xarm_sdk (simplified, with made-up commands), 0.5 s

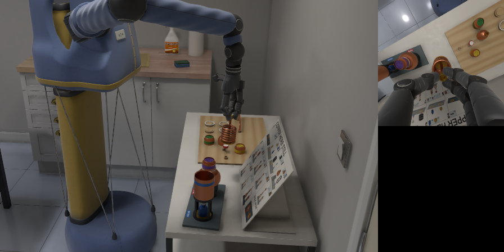R 761 -298 293, 0 1 -100, 28 96 1, 5, tips 0 -14 176, 15 13 177, -15 14 178. Base. Camera 1086 -1845 994, -28 86 -43, 95 32 2
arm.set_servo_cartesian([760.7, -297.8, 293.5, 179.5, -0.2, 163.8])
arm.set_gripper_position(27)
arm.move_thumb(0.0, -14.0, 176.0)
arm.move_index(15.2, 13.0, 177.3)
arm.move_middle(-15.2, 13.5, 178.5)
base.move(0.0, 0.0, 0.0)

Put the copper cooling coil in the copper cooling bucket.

arm.set_servo_cartesian([755.8, -425.5, 317.1, 179.7, -0.1, 151.7])
arm.set_gripper_position(0)
arm.move_thumb(0.0, -0.4, 170.1)
arm.move_index(15.2, 3.3, 173.4)
arm.move_middle(-15.2, 0.1, 172.9)
